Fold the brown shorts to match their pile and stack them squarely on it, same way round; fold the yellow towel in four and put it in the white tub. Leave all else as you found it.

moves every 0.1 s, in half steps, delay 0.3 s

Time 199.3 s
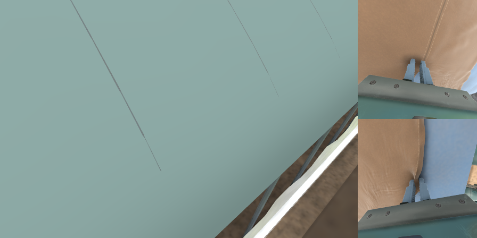C541 R522767592501600500430501571012e456704556 L583767583474594478428466440013e611706668

hold
R498510500502500504500
hold
hold
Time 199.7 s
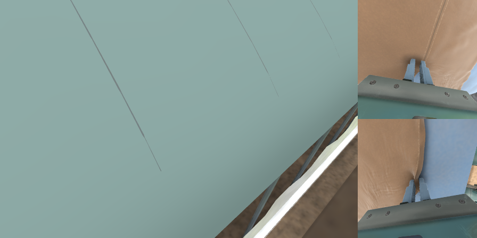C541 R522767592501600499430502571012e456704556 L583767583474594478428466440013e611706668

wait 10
R496510500500500502497
hold
R496510500502498504497
hold
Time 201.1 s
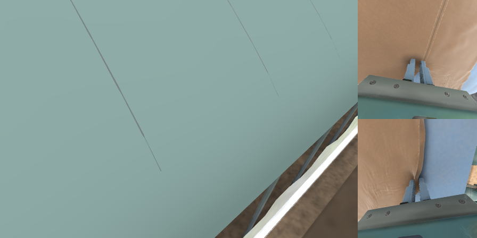C541 R522767592501600499430501571011e456704556 L583767583474594478428466440013e611706668

R500500500
R504490500
R510474497500500502500
R514458496
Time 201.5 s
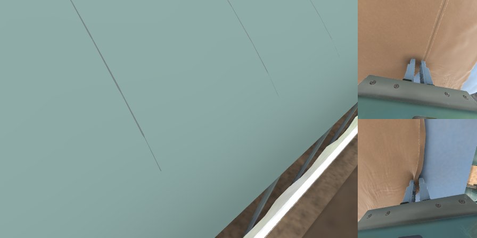C541 R522767592501600500430500571011e456704556 L583767583474594478428466440013e611706668

R516452496
R516452496e508468503
R516454496
R516454498
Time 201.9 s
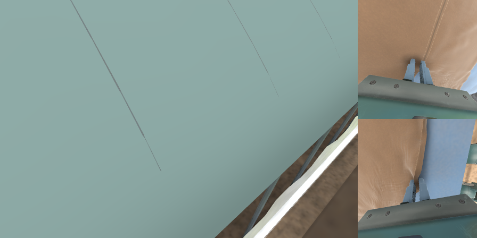C541 R524759591500600500430500571011e458701557 L583767583474594478428466440013e611706668

R516454500
R516454500
R516458500
R514464500
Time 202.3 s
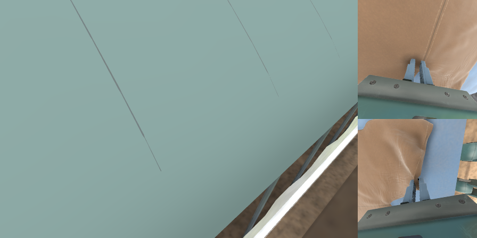C541 R527749591500600500430500571011e460695557 L583767583474594478428466440013e611706668

R510474501
R508482501
hold
R502498500
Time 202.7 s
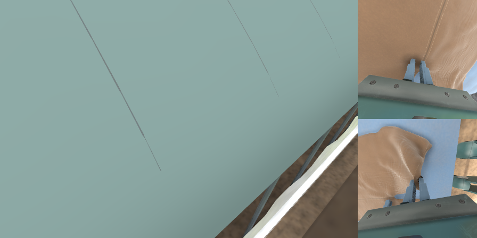C541 R530741591500600500430500571011e463691558 L583767583474594478428466440013e611706668

hold
hold
hold
hold
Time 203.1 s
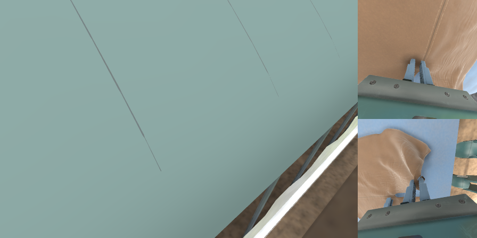C541 R530740592500600500430500571011e463691559 L583767583474594478428466440013e611706668

hold
hold
hold
hold
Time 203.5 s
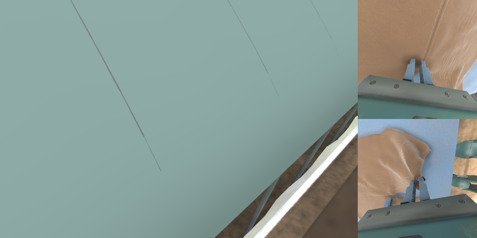C541 R530740592500600500430500571011e463691559 L583767583474594478428466440013e611706668

hold
hold
hold
hold
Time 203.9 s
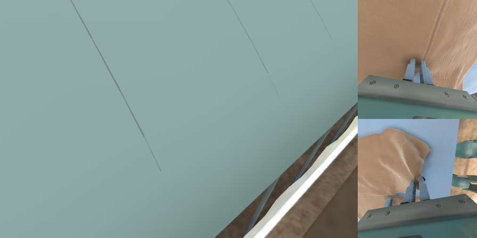C541 R530740592500600500430500571011e463691559 L583767583474594478428466440013e611706668

hold
hold
hold
hold
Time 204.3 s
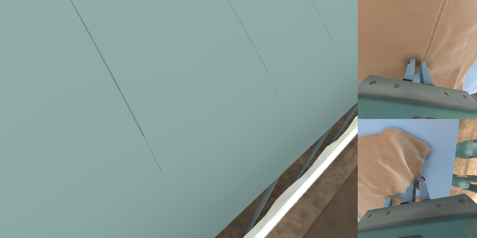C541 R530740592500600500430500571011e463691559 L583767583474594478428466440013e611706668

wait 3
R503498506
R506496513500498500500
R509496521500494500500
R511496527500492500500
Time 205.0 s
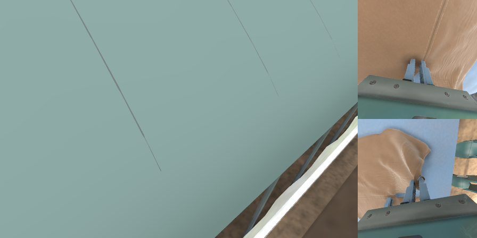C541 R531740592500600500430500571011e464690559 L583767583474594478428466440013e611706668

R512496533500492500500
R510498533502492500500
R505506528502492500500
R501516522
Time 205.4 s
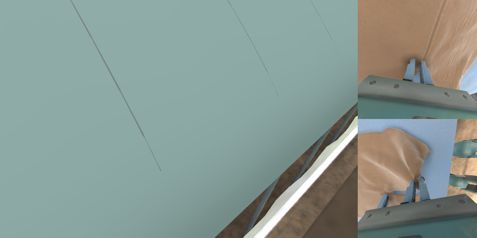C541 R533739598500600500426500568011e468689560 L583767583474594478428466440013e611706668

R498526514500498500500
R497532504
R491530493
R486528486
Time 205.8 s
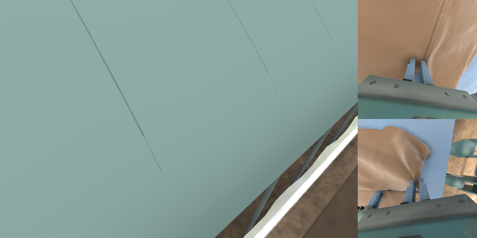C541 R533742603500600500424500565011e471690560 L583767583474594478428466440013e611706668

R482526482
R484524482
R484524482
R484526482
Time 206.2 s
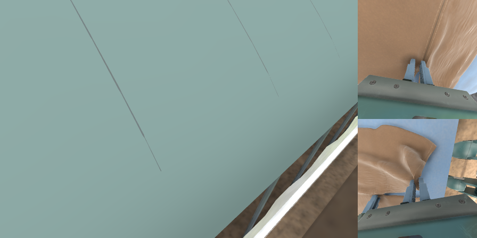C541 R530748601500600500424500565011e468694558 L583767583474594478428466440013e611706668

R484526482
R484526484e475506497
R484528484
R484526484
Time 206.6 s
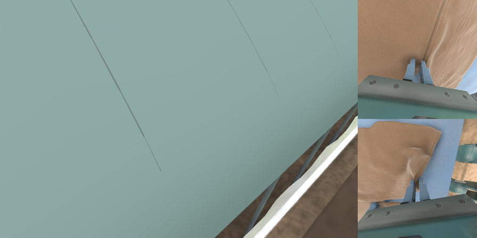C541 R527753597500600500424500565011e463697557 L583767583474594478428466440013e611706668

R484528484
R486528486
R488528487
R489524491
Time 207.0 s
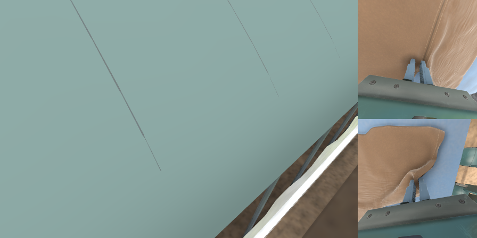C541 R523759594500600500424500565011e458699557 L583767583474594478428466440013e611706668

R493518493
R496512497
R498508498
hold
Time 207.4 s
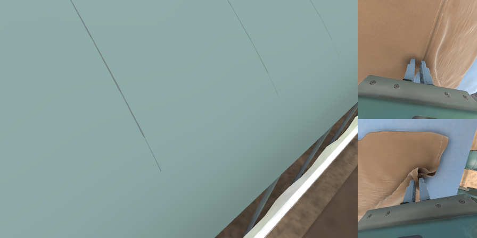C541 R521764592500600500424500565011e455702556 L583767583474594478428466440013e611706668

hold
hold
R500502498500500500519
hold
hold
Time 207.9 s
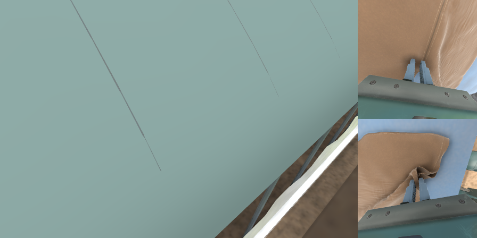C541 R520765592500600500424500565011e454702556 L583767583474594478428466440013e611706668

R502500500
R502500500
hold
R500500500 L500506500
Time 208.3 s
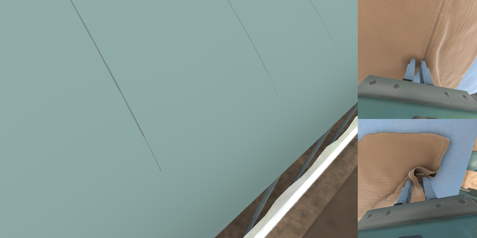C541 R520765592500600500424500565030e454703556 L583767583474594478428466440013e611706668

R498498502 L500494502
R496494502500498502500 L500478502
R496488502500494500500 L500460500
R496480498500484500500 L492454503
R493474493500474500500 L485462512
R488468487500466500500 L476468519
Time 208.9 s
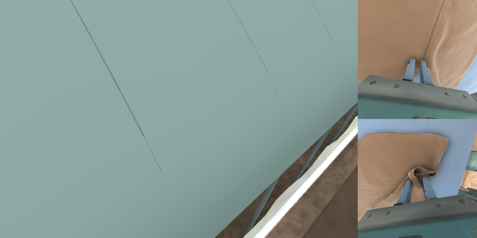C541 R520764592500600500423500564030e454702556 L583764583474594478428466440014e611704668

R484462482500464500500 L467470524
R481460478500466500500 L461472527e504472514
R481460474500468500500 L457476529e504474514
R481466474500466500500 L457482529
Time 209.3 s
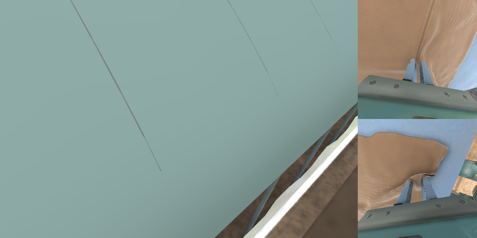C541 R518758590500600500412500547030e450700557 L579756586474594478428466440014e612700671

R483472474500464500500 L457488527
R485480476500464498500 L460494523
R489486477500464496500 L466498518
R493490477502464496500 L468500516
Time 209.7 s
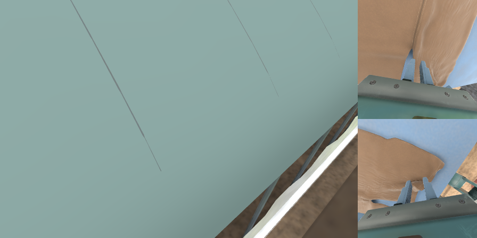C541 R514750585500600500403500523030e443698558 L570751592474594478428466440014e613696673

R497492474502464496500 L467500512
R499492472501464494500 L465500510
R500490470501464494500 L463502510
R502492468501464494500e484498504 L461502513e493490493
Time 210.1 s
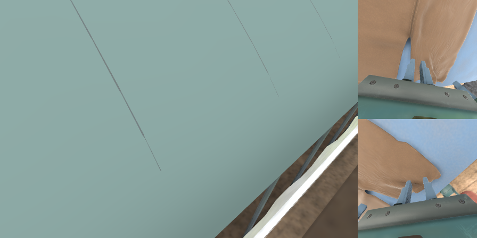C541 R512746580503600502400503496030e438699559 L563751596474594478428466440014e613695673

R502492466501462494500 L461502511e493490491
R504492463501462494500 L459502509e490490487
R505494461501464494500 L459504509
R503498461499466494500 L461504509
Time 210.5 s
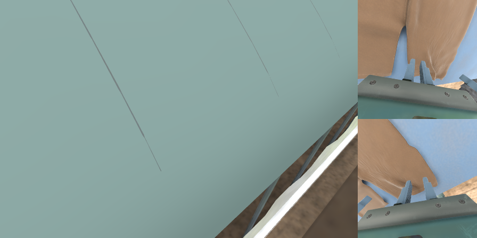C541 R512745573507600504405508470030e434699560 L555751599474594478428466440014e611693671

R504498465500468496500 L463502508
R503498473500474496500 L468502506
R504500479500482498500 L478502505
R501500488500490498500 L486502504
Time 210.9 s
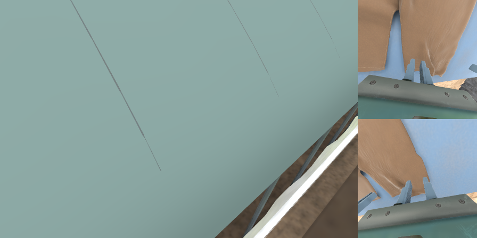C541 R513744565510599507417512446030e433701560 L546752601474594479428466440014e609692668

R502500496
hold
R500500500500500500500
hold
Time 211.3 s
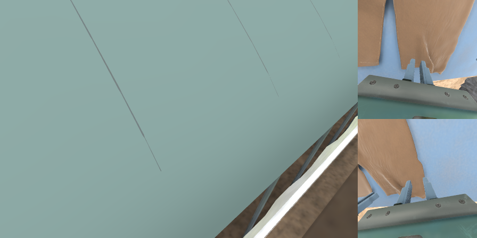C541 R514743561511599509424514437030e434701560 L542752601474594479428466440014e608692666

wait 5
R498508504500500502496 L498504502
R499520510498500502500 L497510506502500498500
R500534516496500502496 L497516510
R498542518497500504496 L495520513503500496500
R496546519497500504500 L495524513503500496500
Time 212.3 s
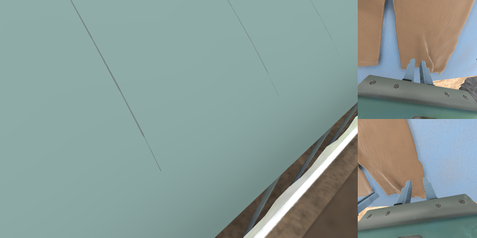C541 R513744562510599509424513437026e434702560 L542753602474594479428466440014e608692666

R496546519497500504496 L493526513503500494500
R496548515497500506496 L495530513505500493500
R495548511495500507500 L495530511505500495500
R497544506496500502495e504506500 L497530506
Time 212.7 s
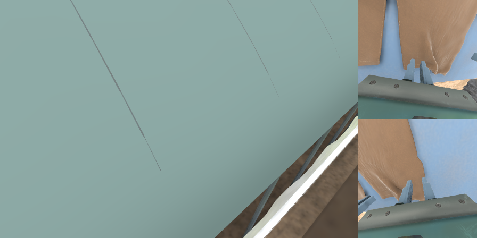C541 R513753566507600506423509436022e434705560 L541757604477595481427470439014e607693665

R498538504 L497528506e495506493
R498528502 L496524502
R498520502 L498520500
R500516500 L500518500
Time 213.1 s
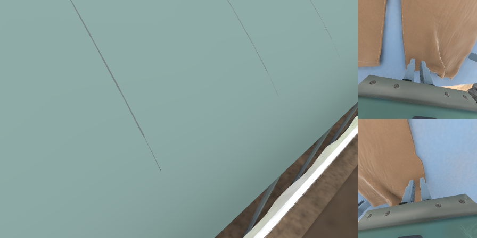C541 R512763568504600503423505436014e435706559 L540764606479596484426474438014e607694663

R500514500 L502514500
R500510500 L500508500
R500506498
R499506490500496502500
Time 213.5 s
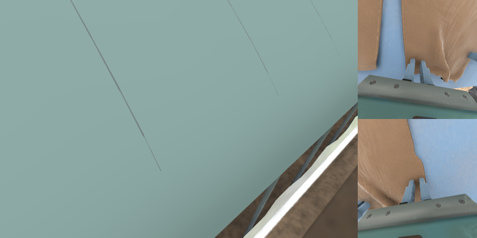C541 R512768568504600503423505436014e435708559 L540767607479596483426473438014e606696662

R498506480500494500500 L502508500
R497506474500494500500
R495506472500494500500 L502508498
R497506472500492500500
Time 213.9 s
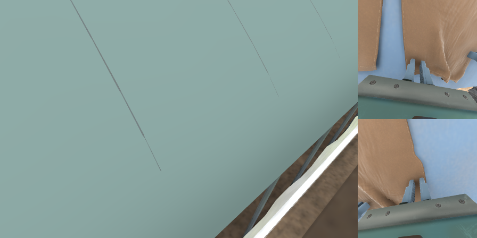C541 R512768567504600503424505435014e435708559 L540767607479596483426473438014e606696662

R497506472500492500500 L502508498
R497506474500494500500 L502508498
R495506474500494500500 L502508496
R495506472500494500500
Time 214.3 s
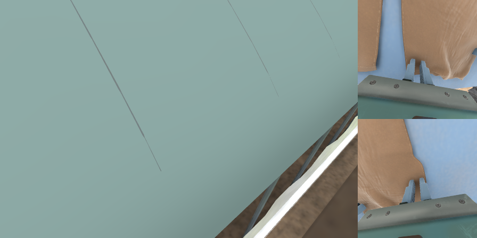C541 R511768562504600503428505431014e434708559 L540767607479596483426474438014e606696662

R497506472500492500500
R497506472500492500500 L502508498
R497506474500494500500
R496506482
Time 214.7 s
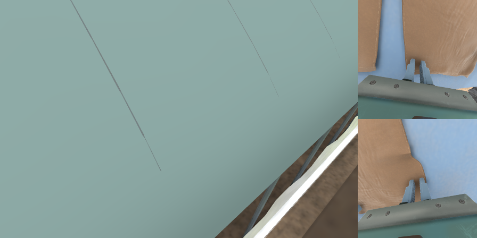C541 R511768556504600503431505428013e433708560 L540767606479596483426474438014e606696662

hold
hold
hold
R500488498500500502517 L502490500500500500532
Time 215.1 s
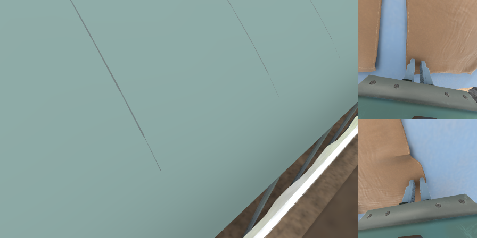C541 R510768553505600503434506425013e433708560 L540767606479596483426474438014e606696662

R500466498 L502468500
R502438500 L502440502500500498500
R502422502 L507422505502500498500
R510420501498502502500 L522420512504500498500e505458526
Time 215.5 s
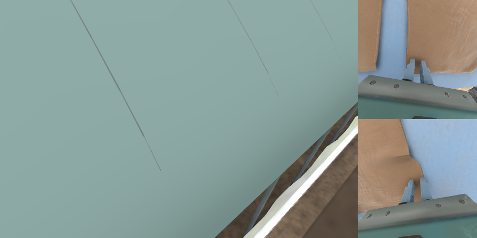C541 R510765552504600504434505425025e434707560 L540765606479596484426474438023e606695663

R522428501498504502500 L540426517505500495500e508456535
R530436502498504502500 L551432524505500493500
R534440502498504502500 L555436526505500493500
R536444502498504502500e546470495 L560442527505500495500
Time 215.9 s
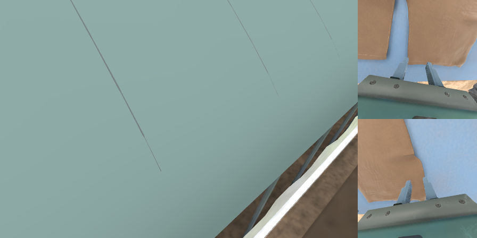C541 R513748553503600503433504426030e437702559 L545748608482597486425477438046e607686668

R541446503498504502500e550468496 L564444529503500496500
R543448505498504502500e552470498 L564450533503500496500
R547450504498504502500e555468502 L567454534505500493500
R555454504496504500500 L569462540507500493500
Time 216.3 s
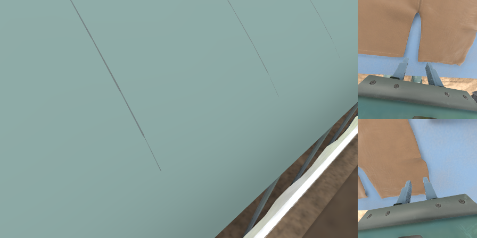C541 R520736553501600501431502428030e446696558 L557735614486598489424482437046e611681679

R561456507496506498500 L570466544507500493500
R569458508496506497500 L572472546507500491500
R573462507496506497500 L572476548507500491500
R578468509495506495500 L572480550507500491500e509500555
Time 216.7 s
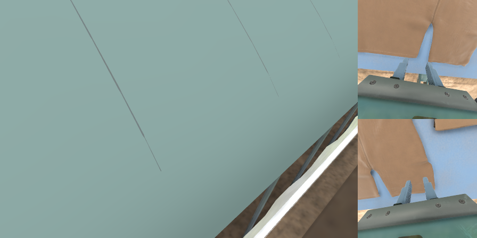C541 R532726554501600499428500431030e459690559 L572727622490599493424488436046e614680691

R580472511495506495500 L570482550507500493500e506500554
R574478509496506497500 L562488545505500493500
R565486508496504497500 L553494540505500493500
R551492506 L538498530
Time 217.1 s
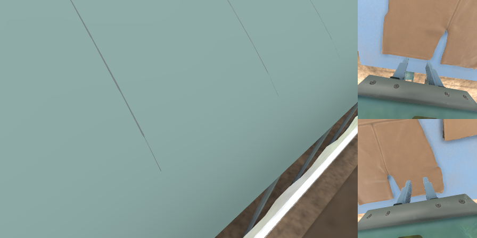C541 R548718556504600496425500434030e474685562 L587722633496600497423495436046e616680702

R535494504498502498500 L525498521503500496500
R518496502 L513500510
hold
hold
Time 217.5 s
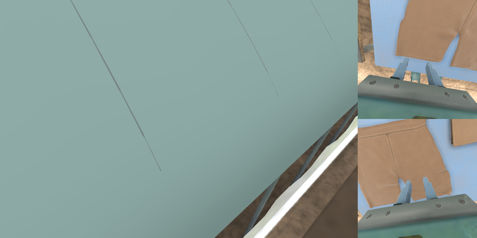C541 R560716558505600494423500436030e485683566 L596721639499600500423499436046e617682709

hold
R503510490498500496496
R507522475495500495500
R511534460491500493496
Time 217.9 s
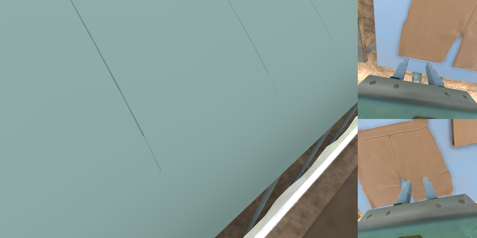C541 R560716558505600493423500436030e486683567 L596721640500600500423500436046e617682709

R516540452489500491496
R518544448489500491500e495518493
R517544444489500489496
R517542444487500490500
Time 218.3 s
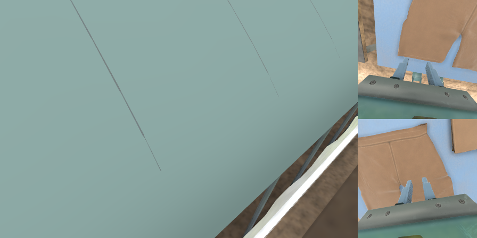C541 R563722550510599488423500436022e485686565 L596721640500600500423500436046e617682709

R518544446487500490496
R518544448484500488500
R518544446484500488500
R518544446484500486500
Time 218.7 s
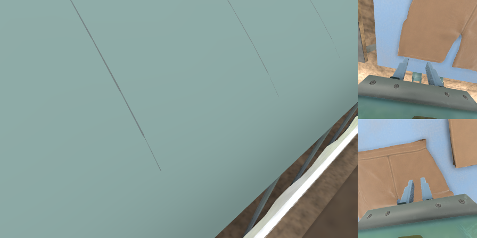C541 R567731539517596479423500436014e484691563 L596721640500600500423500436046e617682709

R520544447482500486500
R520546449480500484500e491526493
R520546451480500482500e491524493
R521546453482500484500
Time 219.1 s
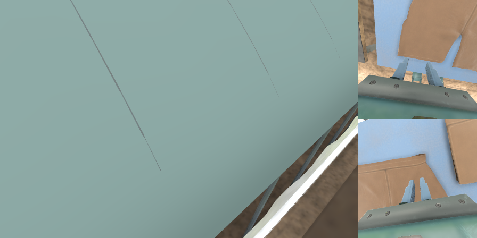C541 R571741527527591468423500436014e483697562 L596721640500600500423500436046e617682709

R521548455486500488500
R521550455487500490500
R519550457485500490500
R517548470487500490500
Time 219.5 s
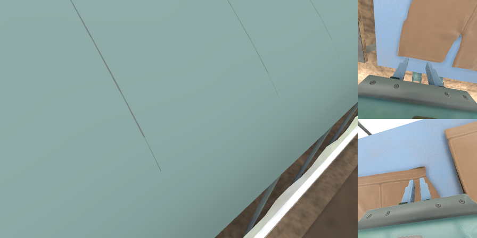C541 R575751517536583457423500436014e483704561 L596721640500600500423500436046e617682709

R512542480489500489500
R507534489
R502528496
R500522500
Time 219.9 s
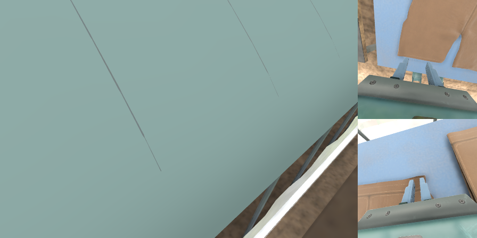C541 R579762510542575450423500436014e485711561 L596721640500600500423500436046e617682709

R500518500
R500510500
R500508500
R504508498
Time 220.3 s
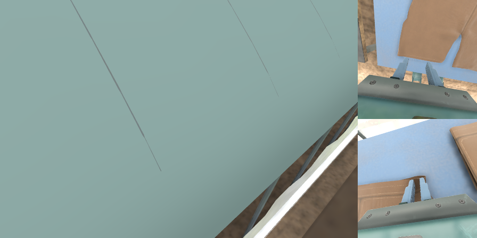C541 R579766509543574449423500436014e485713562 L596721640500600500423500436046e617682709

R509508493
R513508490
R515508490
R515508490
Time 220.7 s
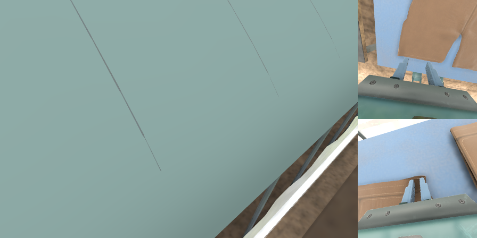C541 R580766509543574449423500436014e487714562 L596721640500600500423500436046e617682709

R515508490
R513508490
R513508490
R511508491
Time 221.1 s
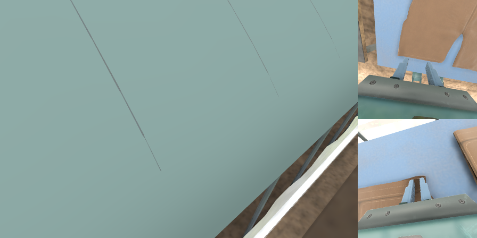C541 R583766507543574449423500436014e492715565 L596721640500600500423500436046e617682709

R507508493
hold
R500506500
R500494500
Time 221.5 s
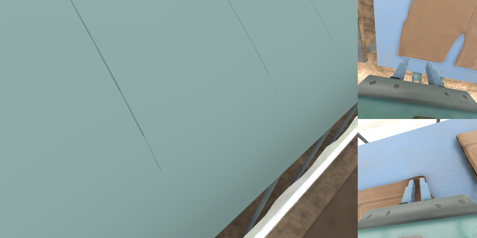C541 R586766505543574449423500436014e495716567 L596721640500600500423500436046e617682709

R500478504
R504450516e487464493
R508428531
R514420549502500502500
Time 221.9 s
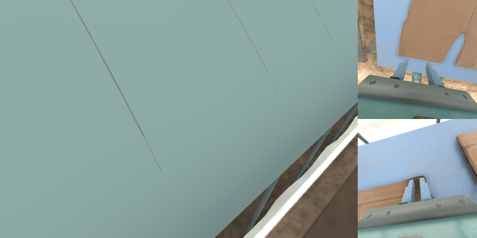C541 R586765505543575449423500436014e495715567 L596721640500600500423500436046e617682709

R519424558507500505500
R519434558509500507500
R517450554507500507500
R508474535
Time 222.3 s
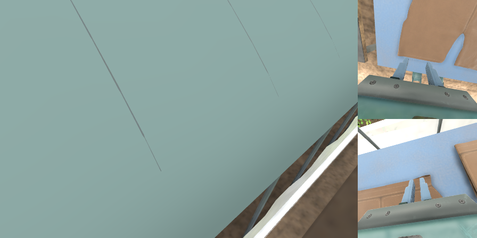C541 R588749514542576450423500436014e494705566 L596721640500600500423500436046e617682709

R503492512
hold
hold
B500500501
